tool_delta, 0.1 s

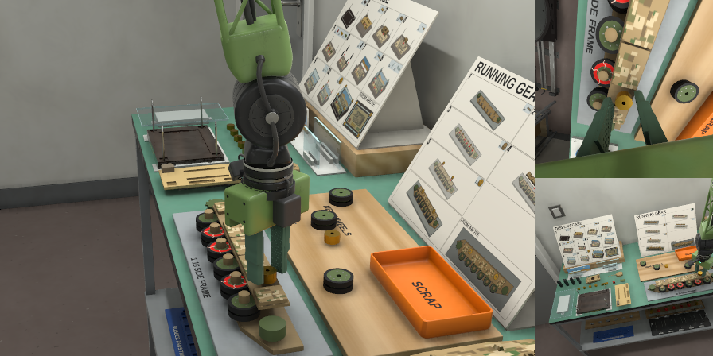R 2 521 898, 0 100 0, 71 0 70, 34. Base. Camera 580, 0 39 92, 100 0 0

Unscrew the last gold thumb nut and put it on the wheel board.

R500500500500500539500 B500500500
